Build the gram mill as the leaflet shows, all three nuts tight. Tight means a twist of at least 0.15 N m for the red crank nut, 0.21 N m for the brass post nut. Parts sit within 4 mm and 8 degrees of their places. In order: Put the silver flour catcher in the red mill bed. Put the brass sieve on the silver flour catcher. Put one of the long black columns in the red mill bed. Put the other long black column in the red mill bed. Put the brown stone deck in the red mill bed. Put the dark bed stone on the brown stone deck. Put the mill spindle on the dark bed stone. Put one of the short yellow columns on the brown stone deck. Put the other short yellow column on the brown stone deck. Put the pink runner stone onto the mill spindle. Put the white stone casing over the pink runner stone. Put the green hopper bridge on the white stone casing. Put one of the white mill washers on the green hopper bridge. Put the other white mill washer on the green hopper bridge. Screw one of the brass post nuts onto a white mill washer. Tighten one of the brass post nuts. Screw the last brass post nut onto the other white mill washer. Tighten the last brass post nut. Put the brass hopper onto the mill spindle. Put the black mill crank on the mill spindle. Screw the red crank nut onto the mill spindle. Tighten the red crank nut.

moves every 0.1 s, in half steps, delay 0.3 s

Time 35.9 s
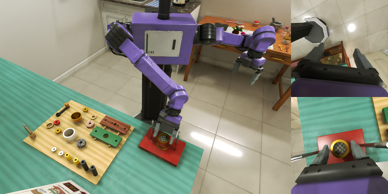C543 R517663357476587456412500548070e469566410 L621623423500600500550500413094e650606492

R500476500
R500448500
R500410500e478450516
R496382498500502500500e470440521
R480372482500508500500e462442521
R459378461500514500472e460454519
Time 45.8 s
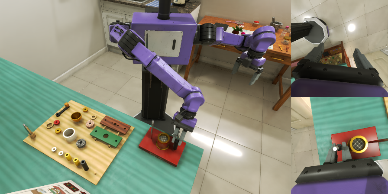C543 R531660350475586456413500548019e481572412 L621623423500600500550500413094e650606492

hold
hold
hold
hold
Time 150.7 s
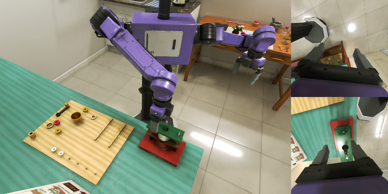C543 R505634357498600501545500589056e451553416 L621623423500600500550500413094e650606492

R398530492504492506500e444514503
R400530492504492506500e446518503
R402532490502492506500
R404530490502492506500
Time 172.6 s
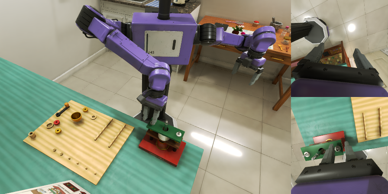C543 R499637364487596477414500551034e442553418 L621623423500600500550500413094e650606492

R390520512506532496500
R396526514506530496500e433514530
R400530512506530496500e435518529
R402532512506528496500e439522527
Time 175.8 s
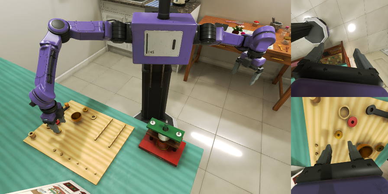C543 R387668376500600500512500599052e390578452 L621623423500600500550500413094e650606492

R496500500
hold
hold
R500516500
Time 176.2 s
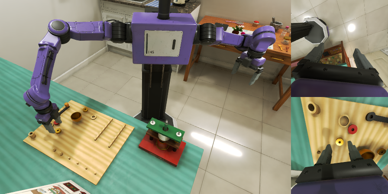C543 R383670377500600500516500599052e390578452 L621622423500600500550500413094e650606492

R500530502
R500544502
R500546502
R500544502
R500538500
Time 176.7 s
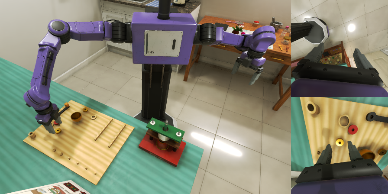C543 R383671377500600500516500599052e391579451 L621622423500600500550500413094e650606492

hold
hold
R500506500
hold
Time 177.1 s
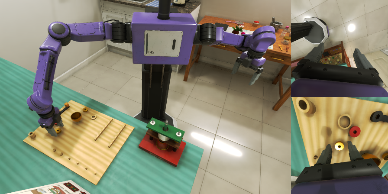C543 R383678377500600500516500599052e392580448 L621622423500600500550500413094e650606492

hold
R500500500500500500460
R500500500500500500460
R500500500500500500460
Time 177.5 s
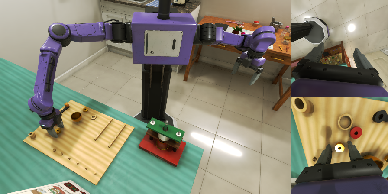C543 R383680377500600500516500599052e392580448 L621623423500600500550500413094e650606492

R500500500500500500490
R500500500500500500490
R500500500500500500490
hold
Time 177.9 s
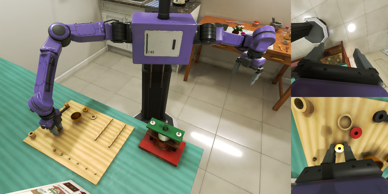C543 R383680377500600500516500599029e392580448 L621623423500600500550500413094e650606492

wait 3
R512478494500496500500e496500508
R528454483500490500500e498490508
R557432465500478500500
R585422448500468500500
R609420434500460500500
R622424423500456500500
R628428421500454500500
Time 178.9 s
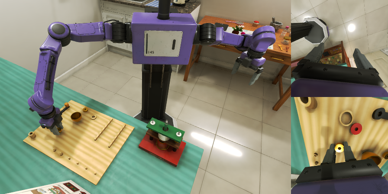C543 R386675375500600500512500599029e392580449 L621622423500600500550500413094e650606492

R630432421500454500500
R634436421500452500500e560474429
R638438423500452500500
R640442427500450500500
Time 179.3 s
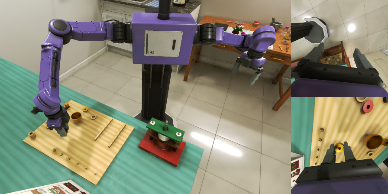C543 R405662363500600500488500599029e399572438 L621623423500600500550500413094e650606492

R645442433500450498500
R647444439500448498500
R651448447500448498500
R655450455500448500500
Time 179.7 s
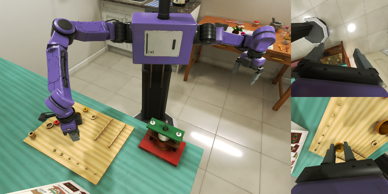C543 R422654354499600500467500594029e406569430 L621622423500600500550500413094e650606492

R657454460498446500500e583496450
R659456470498446500500
R662460478498446498500
R662464490500446498500
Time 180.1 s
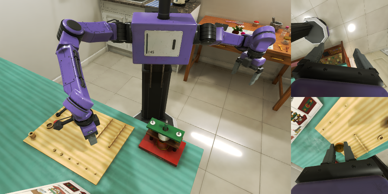C543 R446646344500600500441499580029e422566419 L621622423500600500550500413094e650606492

R664470500500446498500
R664474510500448500500
R666478518500448500500e588502478
R663480526500448500500e588504480
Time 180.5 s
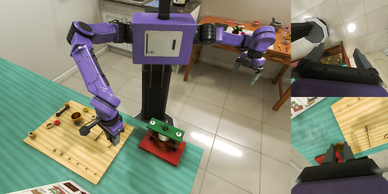C543 R467640341500600500423500564029e431566414 L621623423500600500550500413094e650606492

R663484530500448500500e590510484
R657488533500450498500
R653490533500452498500
R645492531500456498500
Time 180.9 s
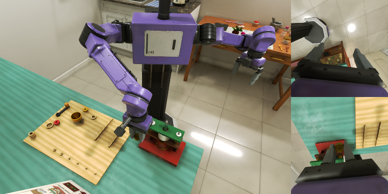C543 R494636343500600500407500538029e448566410 L621623423500600500550500413094e650606492

R637496529500458500500
R617506525498464500500
R594512520498470500500
R560514515
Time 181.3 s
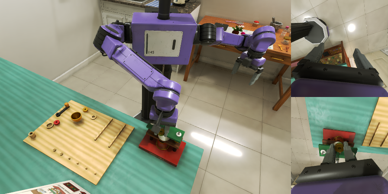C543 R517635348500600501401500514029e463569409 L621623423500600500550500413094e650606492

R532510507500488498500
hold
hold
R500500500500500500500
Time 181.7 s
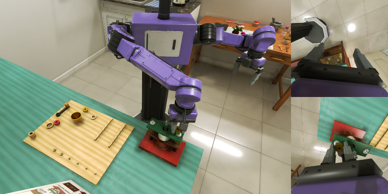C543 R530636351499600500400499500029e471571409 L621623423500600500550500413094e650606492

hold
hold
hold
R500502500
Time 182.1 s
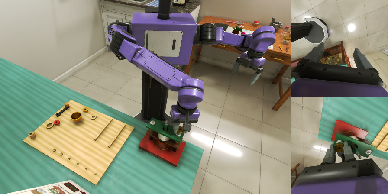C543 R532637351500600500400500497029e472572410 L621623423500600500550500413094e650606492

R500504500
R500506500
R500508500
R500510500
R498512500
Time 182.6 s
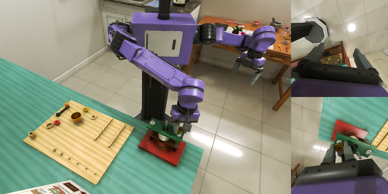C543 R532637351500600500400500498029e473572409 L621623423500600500550500413094e650606492

R498512500
R498512500
R500512500
R500512500
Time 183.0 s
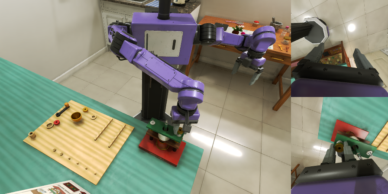C543 R532639351500600500400500498029e473573409 L621623423500600500550500413094e650606492

hold
hold
hold
hold
